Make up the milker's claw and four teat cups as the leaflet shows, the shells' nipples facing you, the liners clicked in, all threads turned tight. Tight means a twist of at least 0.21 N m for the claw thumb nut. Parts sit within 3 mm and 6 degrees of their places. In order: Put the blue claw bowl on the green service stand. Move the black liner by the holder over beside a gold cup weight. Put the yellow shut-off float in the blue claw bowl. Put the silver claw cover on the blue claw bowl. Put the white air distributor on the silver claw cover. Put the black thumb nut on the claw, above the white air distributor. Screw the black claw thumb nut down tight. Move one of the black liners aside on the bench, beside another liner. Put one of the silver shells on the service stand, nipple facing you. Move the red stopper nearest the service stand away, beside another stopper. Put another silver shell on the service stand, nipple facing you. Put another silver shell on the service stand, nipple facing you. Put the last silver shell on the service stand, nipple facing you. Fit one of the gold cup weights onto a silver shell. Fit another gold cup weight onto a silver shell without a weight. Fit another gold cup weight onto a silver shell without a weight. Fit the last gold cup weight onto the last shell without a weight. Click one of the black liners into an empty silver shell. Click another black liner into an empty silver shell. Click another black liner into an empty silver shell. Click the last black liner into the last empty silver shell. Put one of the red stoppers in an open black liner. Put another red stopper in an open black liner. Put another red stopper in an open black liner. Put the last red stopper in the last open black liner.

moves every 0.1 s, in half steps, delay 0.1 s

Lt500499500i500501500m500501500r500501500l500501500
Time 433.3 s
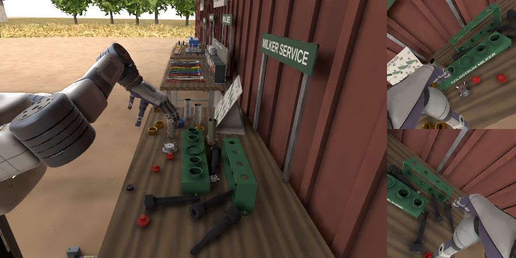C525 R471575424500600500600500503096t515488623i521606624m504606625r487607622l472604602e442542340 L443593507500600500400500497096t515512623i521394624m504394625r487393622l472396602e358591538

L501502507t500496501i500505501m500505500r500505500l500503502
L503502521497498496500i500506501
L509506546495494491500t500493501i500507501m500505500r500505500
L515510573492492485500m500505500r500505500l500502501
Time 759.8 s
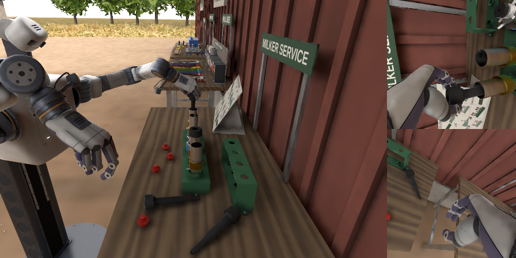C525 R448574358499600500597501477024t515527624i524566625m506567625r490540566l479539559e358554321 L501592542533571562412499548032t516479624i524432626m507432625r490457556l478458551e413576586

L500534500
L500534500t502471492i498515495m499512495
L500532500t502466489i497517494m499514494
L500530500t503463488i497519494m499516493
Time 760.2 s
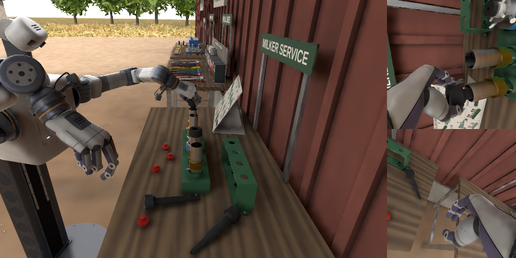C525 R448574358499600499597501477024t515527624i524566625m506567625r490540566l479539559e358554321 L501599542533571562412499548036t516482625i525431626m506431626r490457556l478458551e412578587

L500524500m499517493
L498516499
Lt502462488
hold
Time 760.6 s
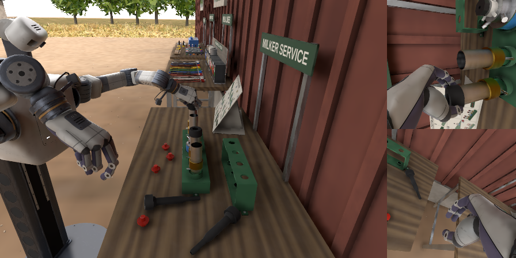C525 R448574358499600499597501477024t515527624i524566625m506567625r490540566l479539559e358554321 L500604542533571562412499548038t516483625i524430626m505430626r490457556l478458551e411578587

hold
Lt504448478i496527490m500525489
L502502501t505443472i496531488m500528486
L502506501m500529486
L499510502t505442471
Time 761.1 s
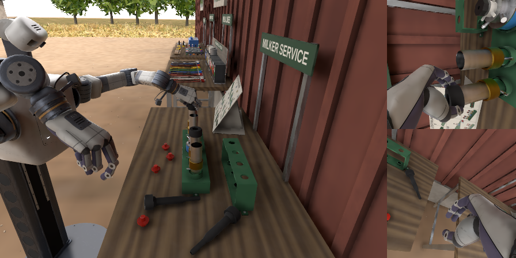C525 R448574358499600499597501477024t515527624i524566625m506567625r490540566l479539559e358554321 L501604542533571562412499548040t516484625i525429626m507429626r490457556l478458551e411578587

L497516501t506441471
L496522503i490528489
L498526504
L498528504
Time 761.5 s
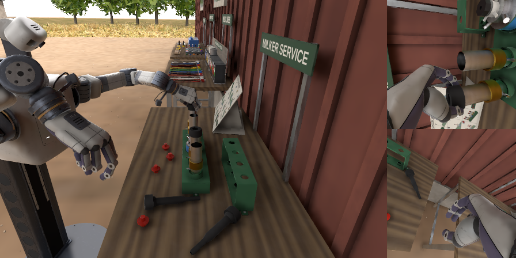C525 R447574357499600500597501477024t515527624i524566625m506567625r490540566l479539559e358554321 L501604542535570562412502548041t515486625i529431625m511429626r490457556l478458551e411578588

L498530504t510439470
L500532504
L499536506t510439471i494529489
L499540506
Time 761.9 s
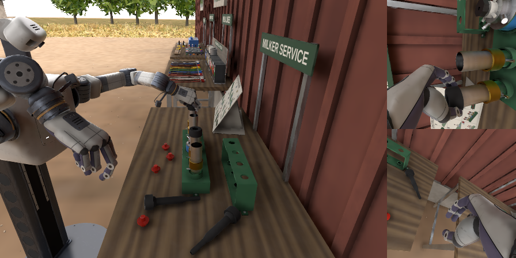C525 R447574357499600500597501477024t515527624i524566625m506567625r490540566l479539559e358554320 L501605541536570562412502548043t512488625i526431625m511429626r490457556l478458551e411579588

L499542506
L500540509
L502540510
hold
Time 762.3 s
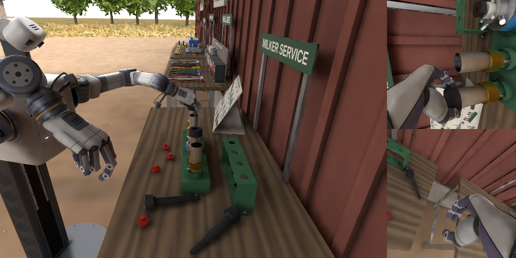C525 R447574357499600500597501477024t515527624i524566625m506567625r490540566l479539559e358554320 L500606541536570562412503548043t508488624i522431625m510429626r490457556l478458551e411579588

hold
L502540510
L502542510
L501546512
L501550512
L501552512
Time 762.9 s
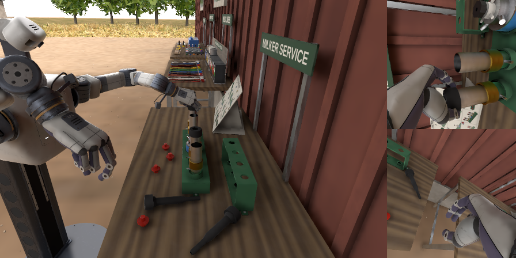C525 R447574357499600500597501477024t515527624i524566625m506567625r490540566l479539559e358554320 L501606541537570562412503548044t506489624i522431625m510429626r490457556l478458551e411579588

L501554512t515437472
L501552512
hold
hold
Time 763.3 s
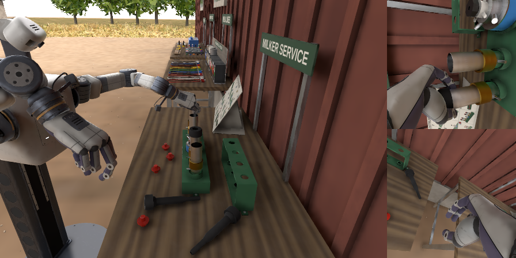C525 R447574357499600500597501477024t515527624i524566625m506567625r490540566l479539559e359554321 L500610541535570562412502548038t501485623i522435624m511430625r490457556l478458551e411580588

hold
hold
L504520511
L504514511
L504508511
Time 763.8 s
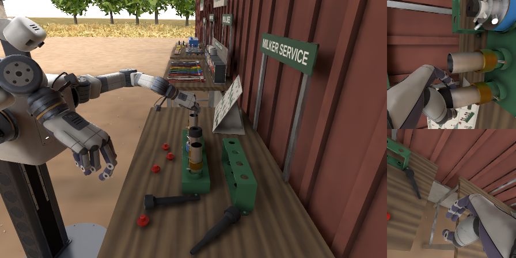C525 R447574357499600500597501477024t515527624i524566625m506567625r490540566l479539559e359554321 L500610541535570562412502548038t502485623i522435625m511430625r490457556l478458551e411580587

L502504510t514452484i499520493m495522491
L501504507t504483498i500507498m497508498
Lt499501500i499499500m500499500
Lt499503499i499497500m501497499
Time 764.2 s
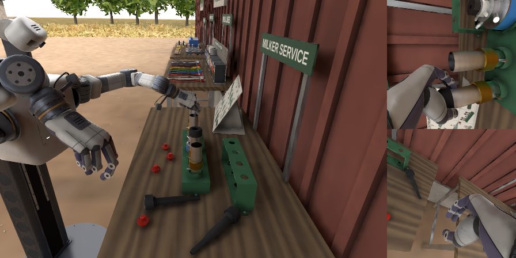C525 R448574358499600500597501477024t515527624i524566625m506567625r490540566l479539559e359554321 L501609542534571562412500548039t503486623i523434625m511430626r490457556l478458551e411579588

Lt499504499i499496500m501496499
Lt506511499i500482500m500486499r500500503l500502504
Lt511511500i500481500m498487500r500501504l500501503
Lt511504501i501486500r500502507l501502506
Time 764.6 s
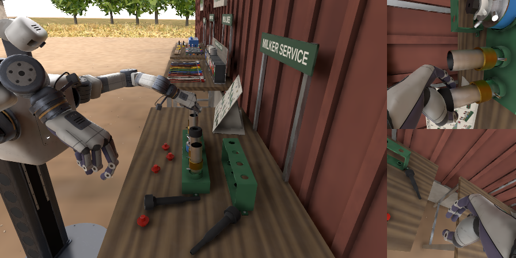C525 R448574358499600499597501477024t515527624i524566625m506567625r490540566l479539559e359554321 L501610542533571562412499548051t503492623i522427625m511423625r490457556l478459551e411579588

Lt507498501i501495500m498498500r500501504l500501503
Lt503495501m498500500r500499504l500500503
Lm497500500r500500502l500500502
Lt501498501r500500502
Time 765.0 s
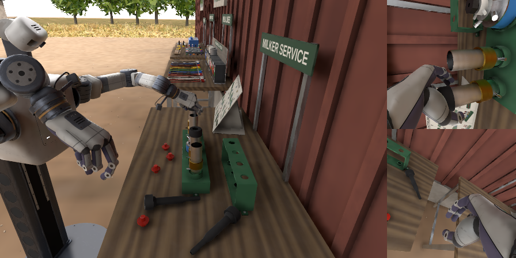C525 R448574358499600499597501477024t515527624i524566625m506567625r490540566l479539559e359554321 L501610542533571562412499548066t514495624i524414625m509414625r490459563l478460557e411579588

hold
Lr500501501l501500501
Lr500501501
Lr500501501
L500494500l500501501
L500482500r500500501
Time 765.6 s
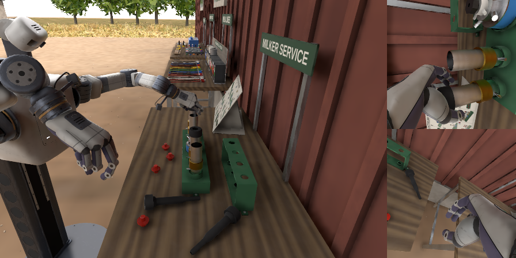C525 R448574358499600499597501477024t515527624i524566625m506567625r490540566l479539559e359554321 L501610542533571562412499548064t515493625i524414625m506414625r490460565l479460559e411579587

L500460500e504486500
L500436500
L496424489500502500500t500501500i500499500m500499500
L488428473501508498500
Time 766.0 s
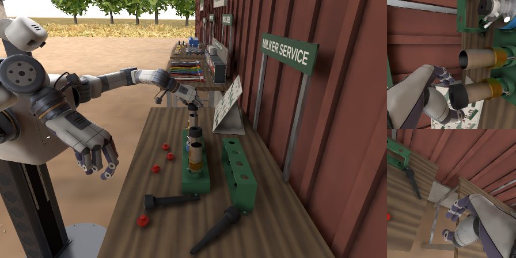C525 R448574358499600499597501477024t515527624i524566625m506567625r490540566l479539559e359554321 L501600542533571562412499548064t515493625i524414625m506414625r490460566l479461560e411577587

L481454447502514496500
L471488420502520496500
L465516400504526497500
L462524396504526497500
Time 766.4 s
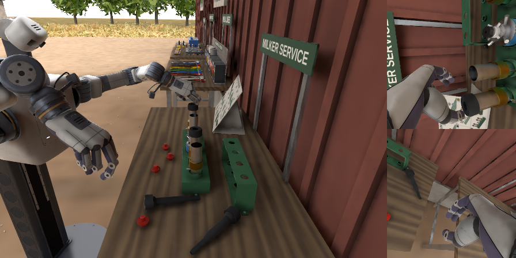C525 R448574358499600499597501477024t515527624i524566625m506567625r490540566l479539559e359554321 L496593530542569559418501558066t515494625i524413625m506413625r490460566l479461560e415576585

L463524395502526496500
L463524395502528496500e543508469
L462526396504528497500e546504462
L462524396504528495500
